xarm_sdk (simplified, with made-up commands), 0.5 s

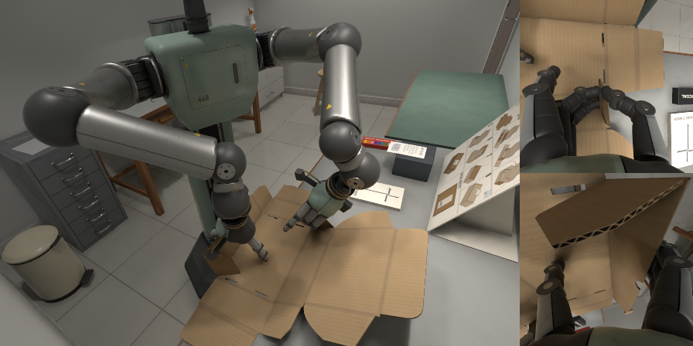R 464 -145 818, -32 11 -94, -84 -50 23, 126, tips 0 -75 145, 23 74 146, 0 74 147, -23 74 147. L 510 43 859, -54 -11 -84, -42 90 15, 0, tips 0 0 138, 23 -73 147, 0 -15 139, -23 -10 140. Base. Camera 938 -311 1388, -72 38 -58, 51 85 -9
right.set_servo_cartesian([463.6, -145.4, 818.0, 166.4, 14.7, -62.6])
right.set_gripper_position(850)
right.move_thumb(0.0, -74.9, 145.2)
right.move_index(23.0, 74.0, 146.2)
right.move_middle(0.0, 74.1, 146.7)
right.move_ring(-23.0, 74.2, 146.9)
left.set_servo_cartesian([510.4, 43.4, 859.2, 169.7, -31.8, -149.5])
left.set_gripper_position(0)
left.move_thumb(0.0, -0.2, 137.7)
left.move_index(23.0, -73.4, 146.9)
left.move_middle(0.0, -15.0, 138.7)
left.move_ring(-23.0, -9.6, 140.3)
base.move(0.0, 0.0, 0.0)

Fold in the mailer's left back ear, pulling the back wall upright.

right.set_servo_cartesian([462.2, -145.5, 813.4, 164.8, 14.9, -62.9])
right.set_gripper_position(849)
right.move_thumb(0.0, -77.2, 144.2)
right.move_index(23.0, 73.9, 146.3)
right.move_middle(0.0, 73.7, 147.5)
right.move_ring(-23.0, 73.9, 147.3)
left.set_servo_cartesian([510.9, 43.0, 860.7, 169.7, -31.8, -149.4])
left.set_gripper_position(267)
left.move_thumb(0.0, 29.5, 146.2)
left.move_index(23.0, -73.8, 146.8)
left.move_middle(0.0, -30.8, 139.1)
left.move_ring(-23.0, -26.3, 141.5)
